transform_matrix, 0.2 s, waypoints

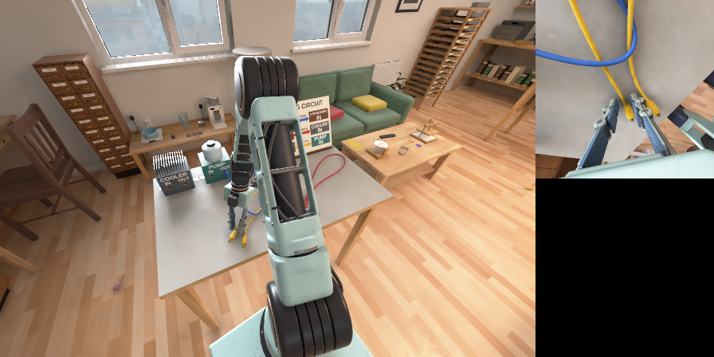R 430 -31 26, -15 24 -96, -84 -55 -1, 29. Base. Camera -10 92 704, 62 -38 -69, -52 -85 0
matrix: 0.528 -0.836 -0.151 0.430 -0.799 -0.549 0.244 -0.031 -0.287 -0.008 -0.958 0.026; gripper: 0.029
base: 0.000 0.000 0.000

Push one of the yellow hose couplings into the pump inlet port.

matrix: 0.584 -0.794 -0.167 0.423 -0.760 -0.608 0.231 -0.021 -0.285 -0.008 -0.958 0.026
